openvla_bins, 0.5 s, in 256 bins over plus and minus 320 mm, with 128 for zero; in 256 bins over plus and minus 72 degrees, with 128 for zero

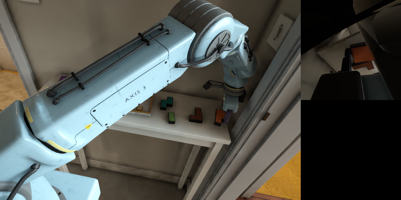R 295 41 690, 4 80 60, -37 57 -74, 50. Camera 1351, 9 -76 -64

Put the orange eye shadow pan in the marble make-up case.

90 115 124 132 98 103 165
